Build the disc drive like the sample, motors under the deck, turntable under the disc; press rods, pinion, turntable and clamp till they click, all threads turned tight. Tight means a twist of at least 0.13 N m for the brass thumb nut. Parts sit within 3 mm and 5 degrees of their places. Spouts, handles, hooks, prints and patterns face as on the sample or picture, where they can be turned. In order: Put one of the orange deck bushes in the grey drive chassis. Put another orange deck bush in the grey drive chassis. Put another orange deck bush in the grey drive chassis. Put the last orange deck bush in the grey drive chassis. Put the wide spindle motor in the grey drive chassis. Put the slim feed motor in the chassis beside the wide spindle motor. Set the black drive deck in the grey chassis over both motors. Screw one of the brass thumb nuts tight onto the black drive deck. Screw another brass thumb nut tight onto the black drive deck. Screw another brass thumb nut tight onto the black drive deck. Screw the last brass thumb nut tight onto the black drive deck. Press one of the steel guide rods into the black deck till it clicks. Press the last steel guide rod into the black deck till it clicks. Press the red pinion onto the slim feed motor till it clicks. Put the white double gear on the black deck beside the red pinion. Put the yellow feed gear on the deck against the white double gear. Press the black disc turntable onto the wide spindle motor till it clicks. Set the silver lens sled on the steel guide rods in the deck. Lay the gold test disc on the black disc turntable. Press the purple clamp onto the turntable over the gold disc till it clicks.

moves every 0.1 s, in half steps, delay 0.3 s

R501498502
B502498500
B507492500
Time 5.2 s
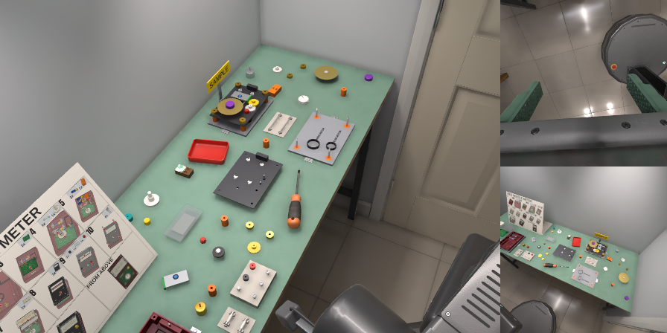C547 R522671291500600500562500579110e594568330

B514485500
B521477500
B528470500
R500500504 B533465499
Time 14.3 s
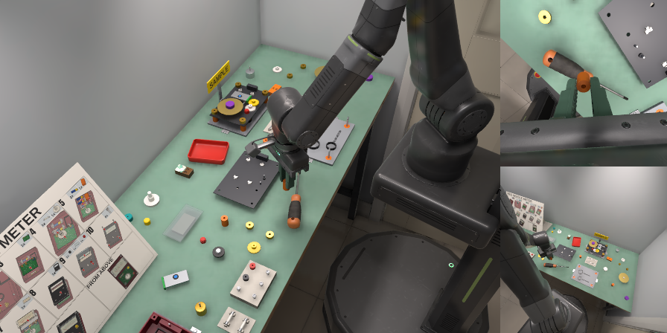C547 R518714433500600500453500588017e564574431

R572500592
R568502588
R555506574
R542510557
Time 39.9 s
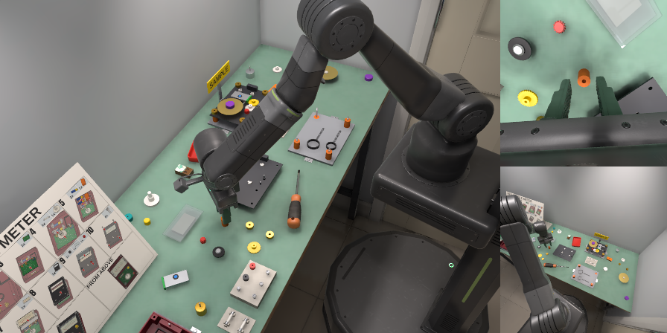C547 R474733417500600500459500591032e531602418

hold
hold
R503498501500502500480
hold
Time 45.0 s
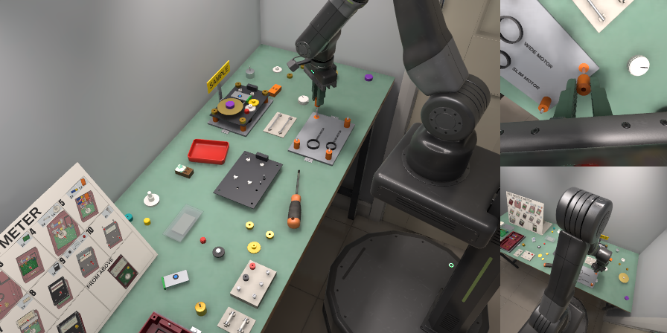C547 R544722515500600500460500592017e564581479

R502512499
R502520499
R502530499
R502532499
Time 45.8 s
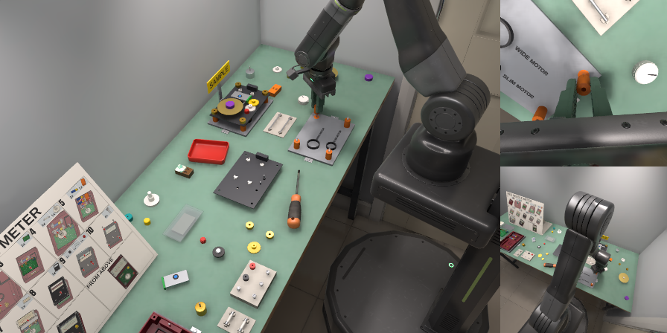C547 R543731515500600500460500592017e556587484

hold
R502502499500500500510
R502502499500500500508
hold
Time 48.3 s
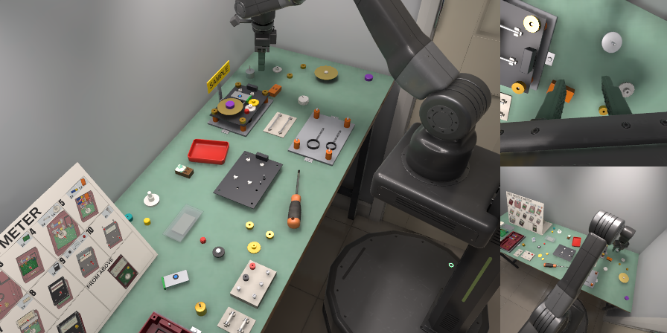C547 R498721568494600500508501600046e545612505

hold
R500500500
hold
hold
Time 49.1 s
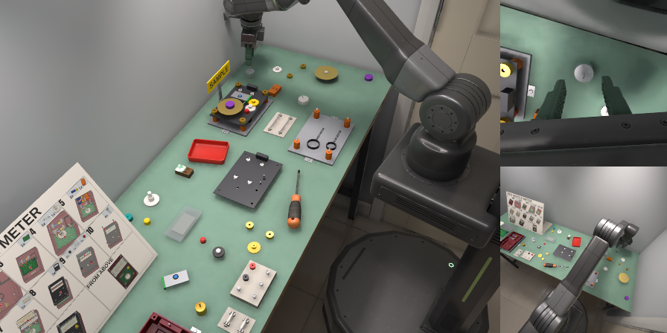C547 R492724575492600501514500599046e542619508

R502540499
R502536499
R501526497
R501516497
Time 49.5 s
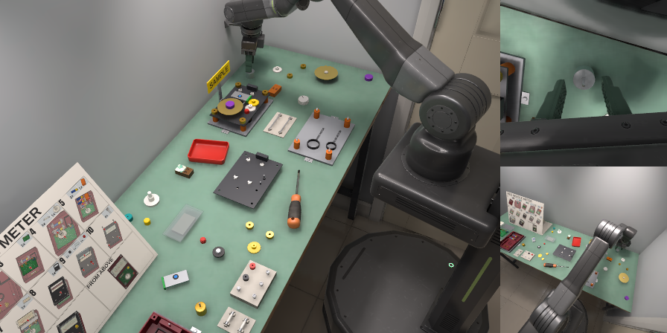C547 R492732575492600501514500599046e540623510

hold
hold
R502498499500500500479
hold
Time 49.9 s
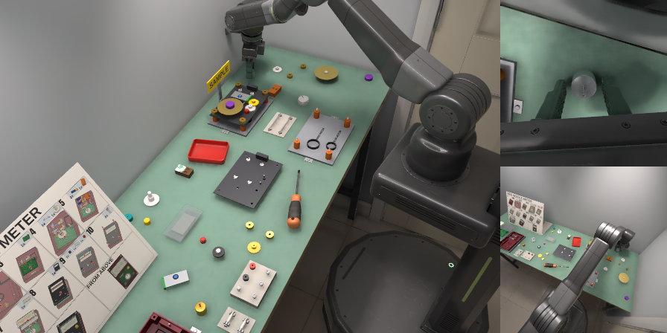C547 R492736575492600501514500599046e540626511

hold
hold
hold
hold
hold
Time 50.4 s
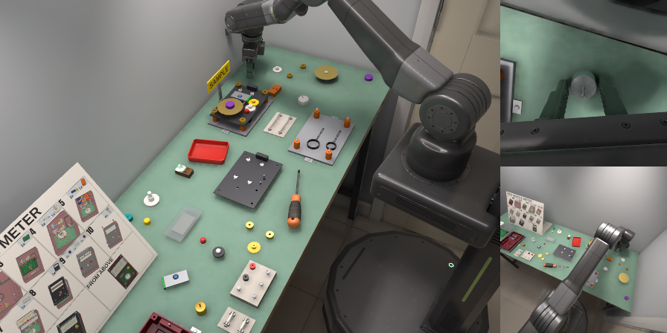C547 R492737575492600501514500599031e540626511

R499498498500500500493
R499498498500500500504
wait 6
R502484499
R503466496
R508442485
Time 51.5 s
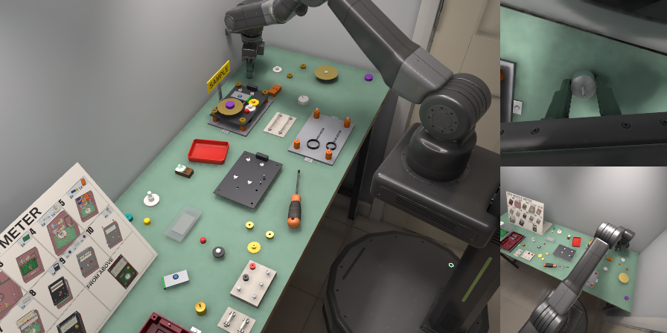C547 R492737575492600501514500599030e539626511

R516426468
R530428442
R542446416
R551468401
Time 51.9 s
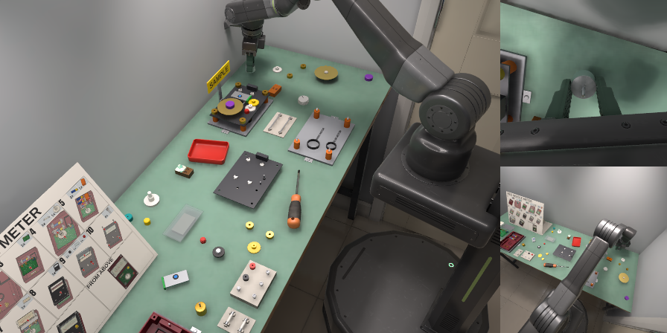C547 R493725572492600501514500599030e543616507

R553484396
R554494393
R554498393
R555500392
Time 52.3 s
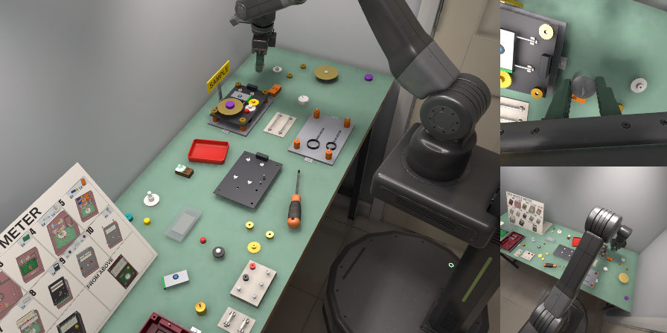C547 R503718552492600501514500599030e550598494

R554498393
R554498393
R554498395
R556498394
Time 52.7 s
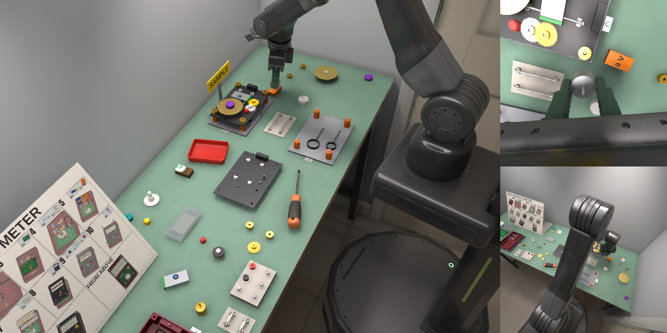C547 R515718528492600501514500599030e556587482

R554500395
R554502395
R552506398
R546516410
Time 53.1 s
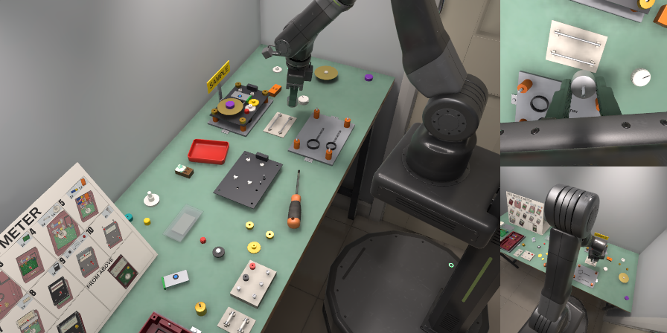C547 R527718505492600501515500599030e562579469

R538526429
R522538458
R508548483
R503542496
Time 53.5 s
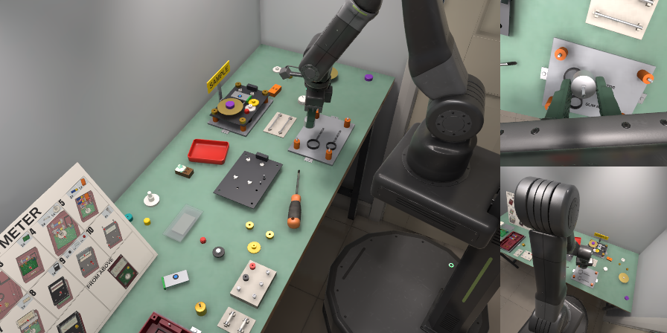C547 R537721486492600501514500599030e562576460

R502526499
R502510499
hold
hold
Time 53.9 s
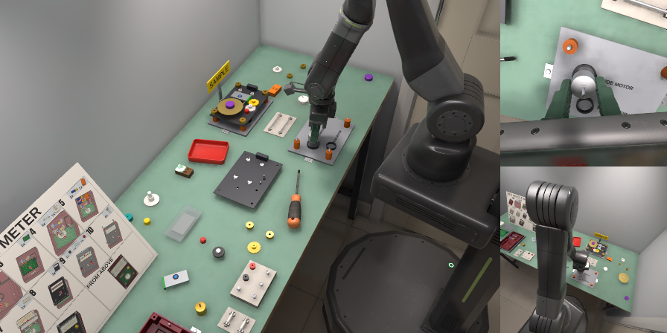C547 R538730484492600501514500599030e553582462

R501506502
R501514502
R503514501
R502512499
R502510499
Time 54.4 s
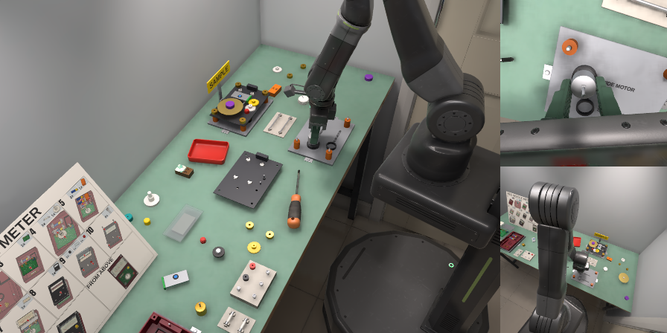C547 R538731484492600501514500599030e551583463

R500510500
hold
hold
hold
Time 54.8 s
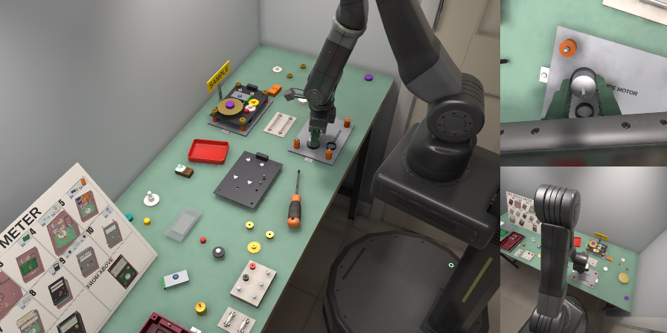C547 R538734484492600501514500599030e548586464

hold
R500502500500500500510
R500502500500500500509
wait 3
R502498499
hold
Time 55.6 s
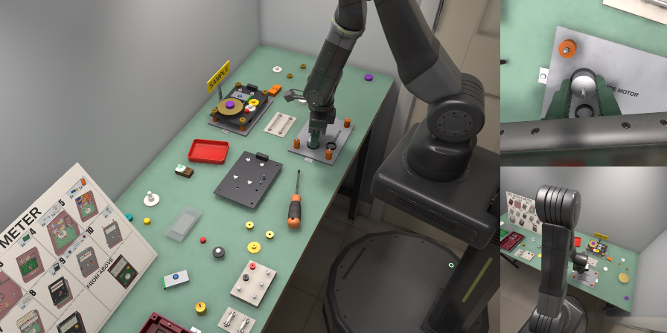C547 R538735484492600501514500599039e548586464

hold
hold
R502486499
R502470499
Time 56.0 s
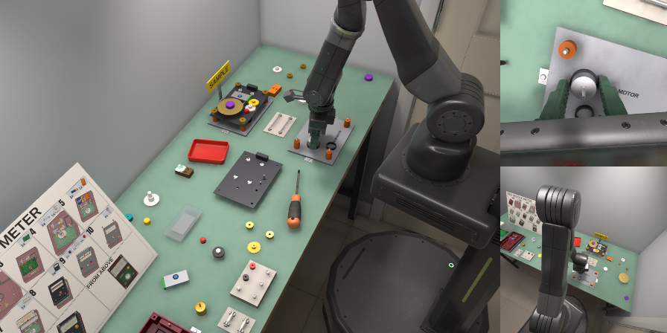C547 R538735484492600501514500599039e548586464

R501448497
R498432490
R482436466
R465450439
R452470417
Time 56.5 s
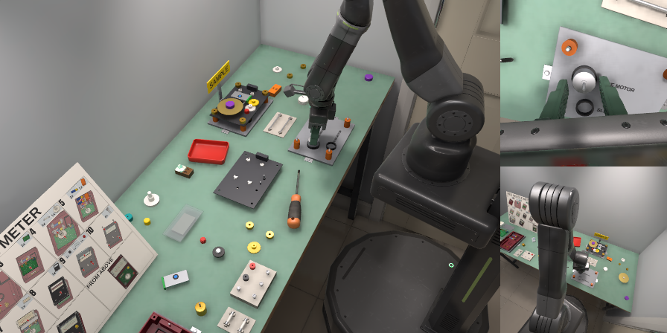C547 R537727483492600501514500599039e559578460

R446484404499502498500
R442494399
R442498399499500498500
R442500399
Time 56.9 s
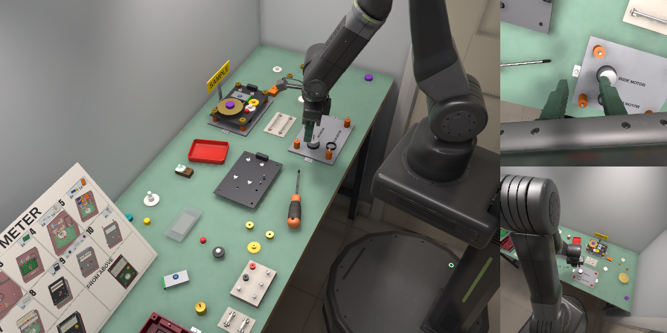C547 R529717469493600501515500599039e564574446

R442500399497500499500
R442502399497502499500
R442502399499502498500
R442500399499500498500
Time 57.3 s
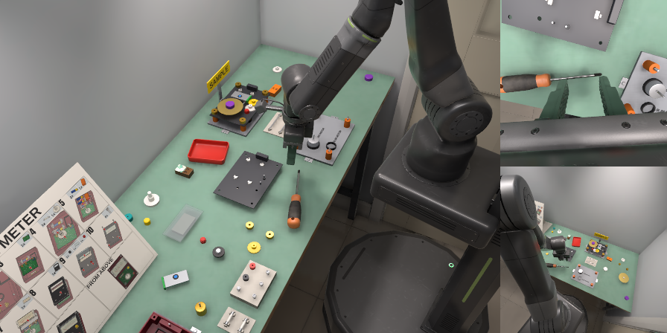C547 R516717447494600502515499599039e560576434

R442500399497500499500
R442500401497500499500
R442498401499500498500
R442498401499500498500
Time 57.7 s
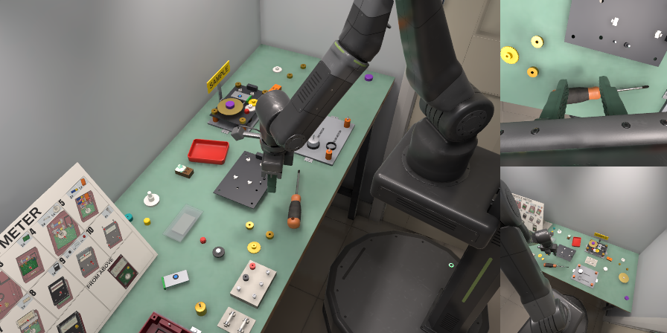C547 R502717424496600502516499599039e554581422

R442500401497502499500
R442500401497502499500
R442498401499500498500
R444498400499500498500
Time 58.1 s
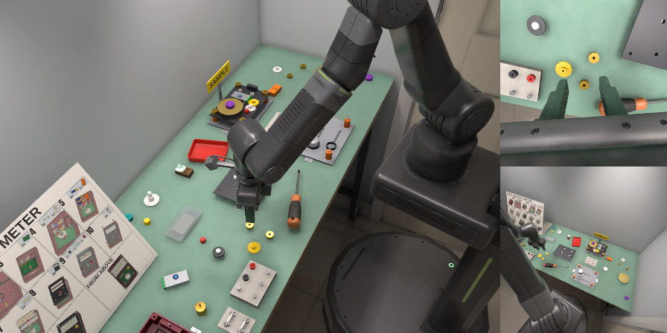C547 R489717402497600501516499599039e549588411

R442500401
R444502405497500499500
R449502409
R456504426
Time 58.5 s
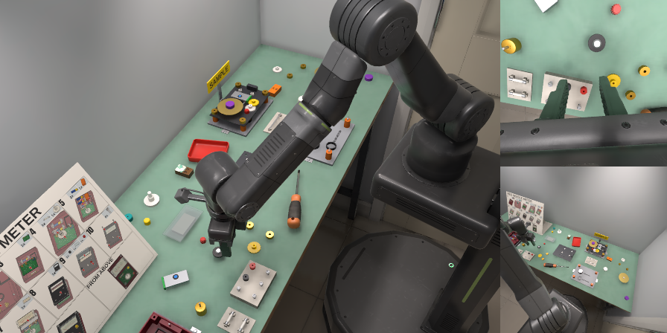C547 R476717380499600501517499598039e543599400

R467508443500500500500
R479510465
R491510480
R497506493
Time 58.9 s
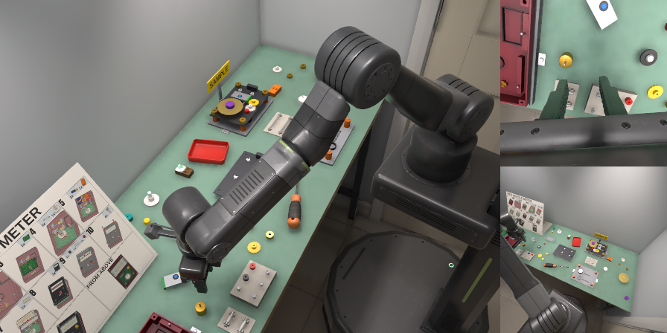C547 R465718362500600500517500598039e537611391

hold
hold
hold
hold
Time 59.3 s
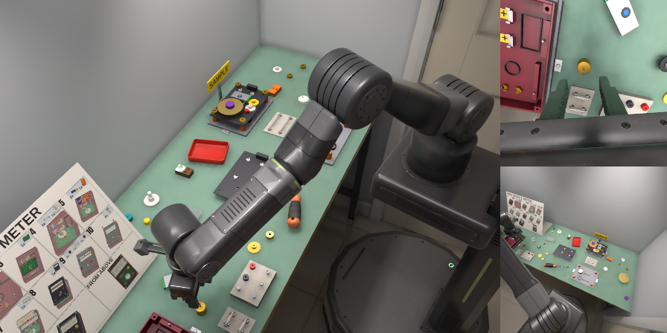C547 R463720357500600501517499599039e536614390

hold
R504498503
R504498505
R502498504
R501498502
hold
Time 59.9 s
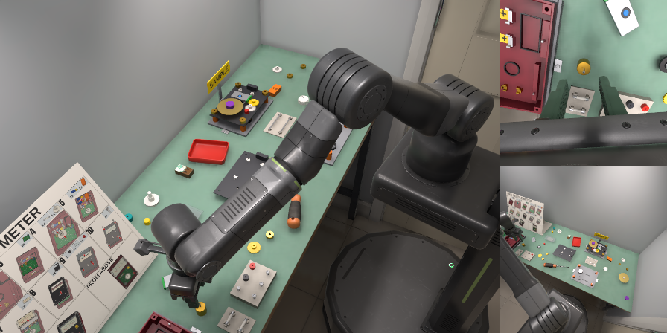C547 R463720358500600500517500599039e536613390

R503500501
R500512500
R500526500
R500540500
R501546502
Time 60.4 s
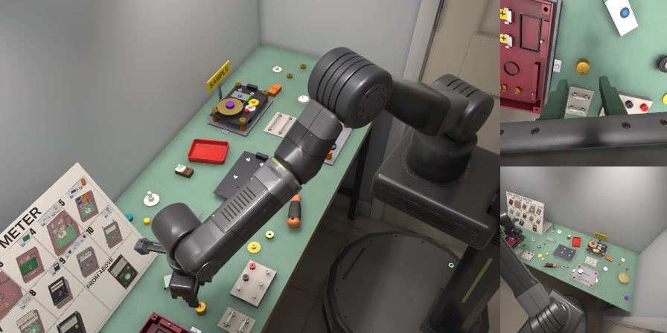C547 R463720358500600500517500599039e536614390

R501548502
R501544502
R503534501
R503522501
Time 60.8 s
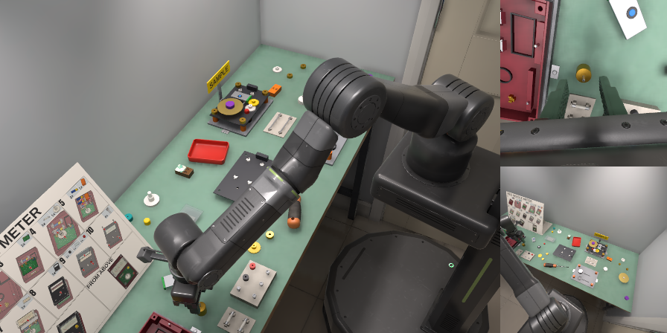C547 R463730358500600501517499599039e533619388

R501510502
R501502502
hold
R502498499500500500478
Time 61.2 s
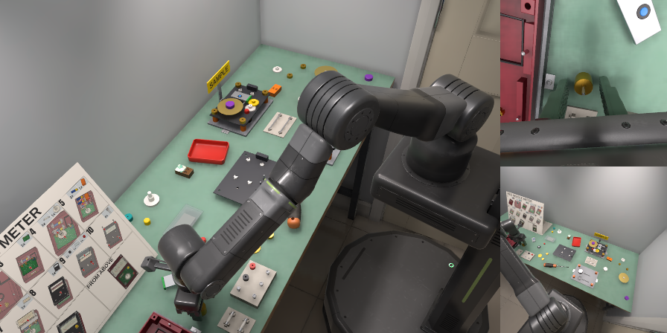C547 R463737358500600501517500599039e532622387

hold
hold
hold
hold
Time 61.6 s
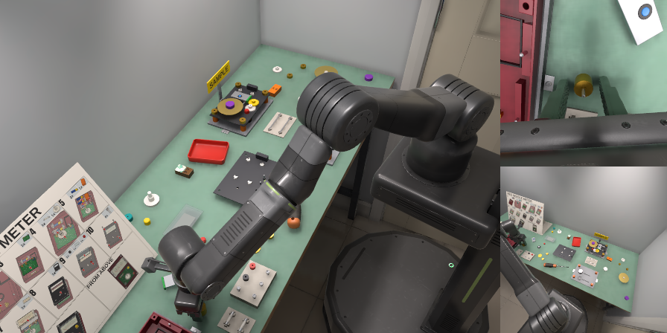C547 R463737358500600501517499599039e532623387

hold
R501498502498500501493
R501498502498500501504
hold
R503498501
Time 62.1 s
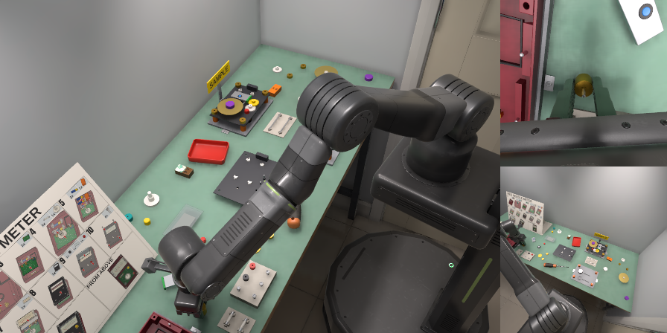C547 R463737358500600500517500599022e532622387

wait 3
R501484502
R504468503
R511444515
R523428531
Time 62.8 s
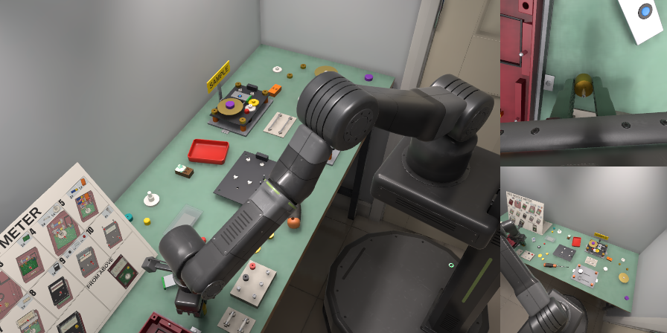C547 R463736358500600500517500599022e532622387

R541434558
R558452581
R566472593
R569488596
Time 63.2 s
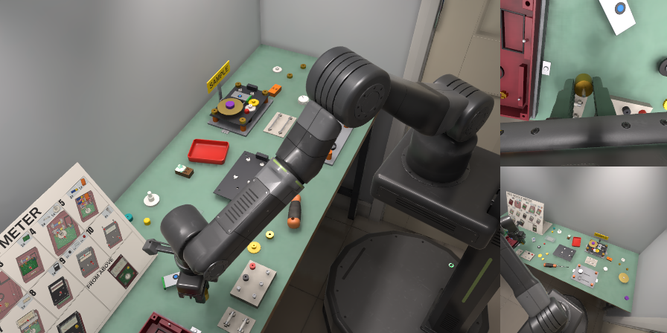C547 R468723365499600500517501599022e538609393

R570498597
R571498599
R570498597
R570498597
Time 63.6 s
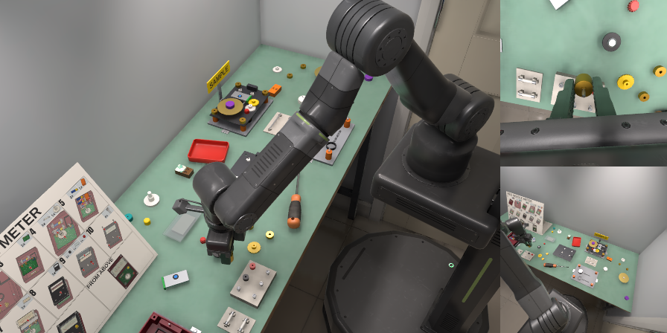C547 R482719385499600499517501599022e545594404

R568498598
R568498598
R570500597
R570500597
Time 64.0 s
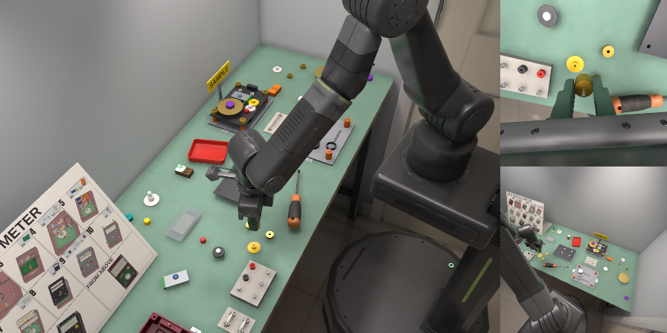C547 R498719407499600499517501599022e552585415

R570498597
R570498597
R570500597
R568500598
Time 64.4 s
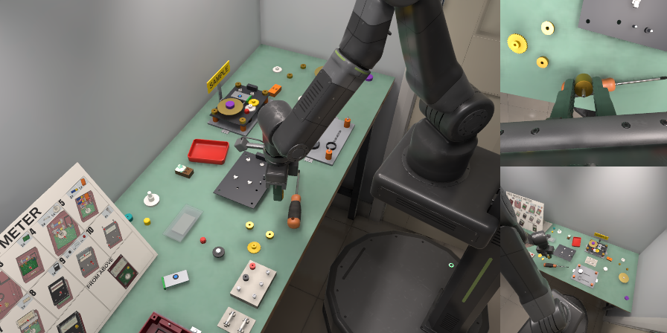C547 R513719428499600499517501599022e557579426

R568498598
R570498597
R570500597
R567500596
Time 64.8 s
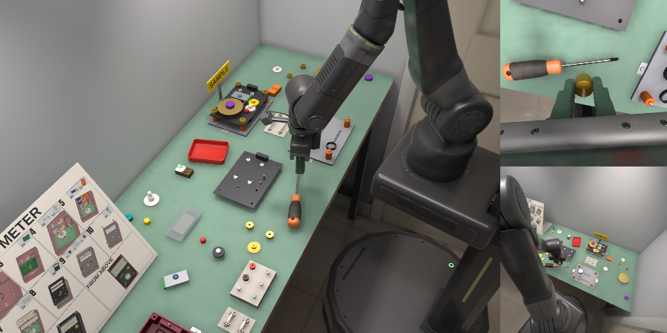C547 R528719450499600499517501599022e562575438

R563502592
R560506585
R547510566
R534518548
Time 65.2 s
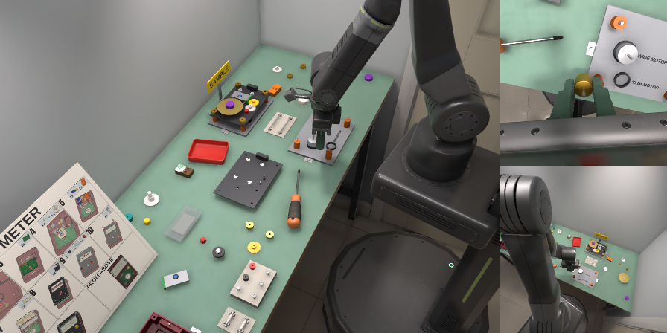C547 R543719470499600499517501599022e566573451

R517532527
R506544508
R500540500
R500526500
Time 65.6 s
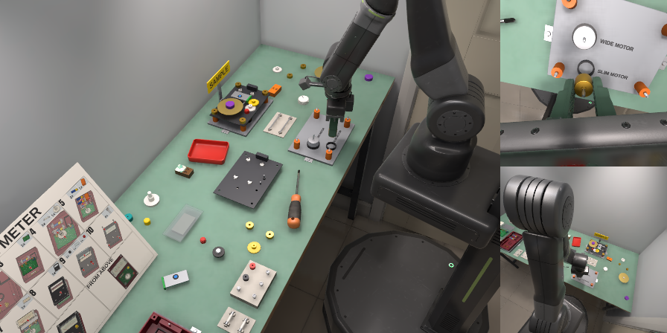C547 R551724481499600499517501599022e563576460

R502512499
hold
hold
hold
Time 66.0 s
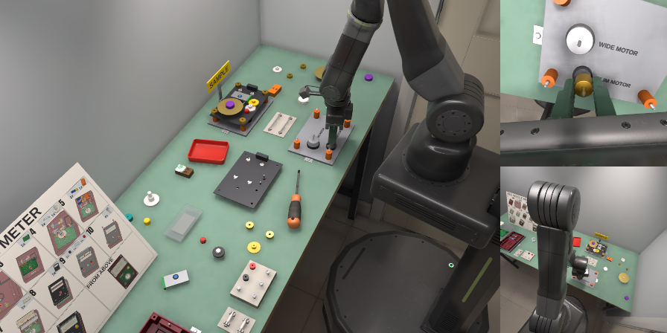C547 R551730481500600500517500599022e554581463

hold
hold
R499500498
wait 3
R502506499
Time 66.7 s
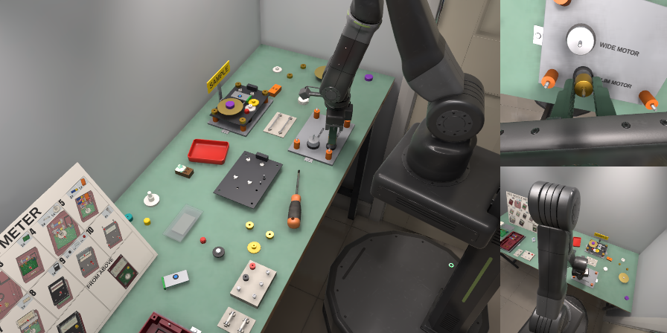C547 R550730481500600500517500599022e554581463

R503514501
R501514502
R500512500
R502510499
R503512501
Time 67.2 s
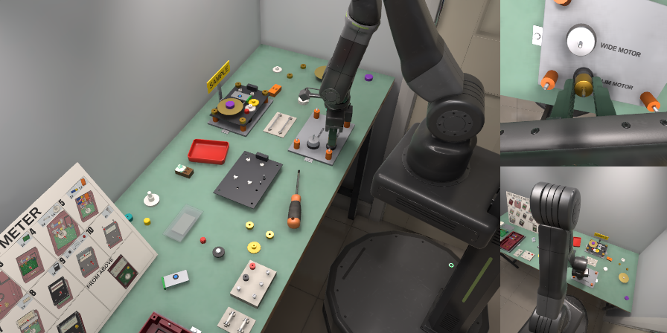C547 R551733481500600500517500599022e551583464

hold
hold
R503500501502502499510
R503500501502502499509
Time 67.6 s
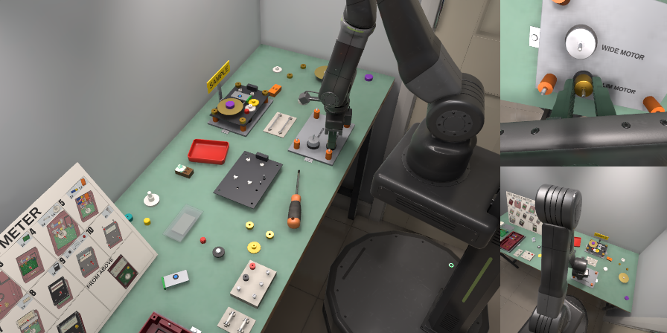C547 R550735481500600500517501599022e549585465

R503500501500500500500
hold
hold
R502500499
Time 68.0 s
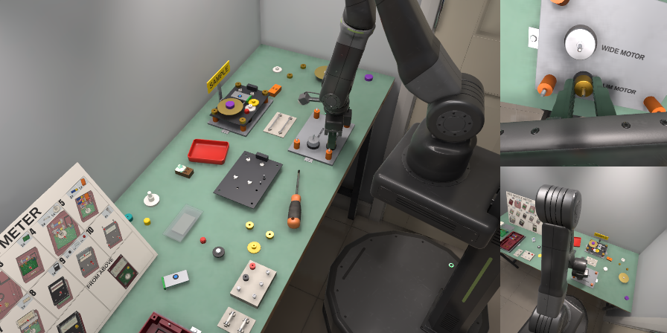C547 R550735481500600500518500598022e549585465

hold
hold
hold
R500486500
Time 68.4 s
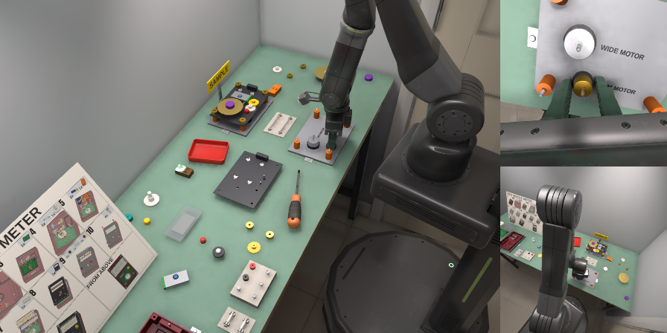C547 R551735481500600500518500598031e549585465

R500472500
R502452499
R495438498
R470440492500504500500
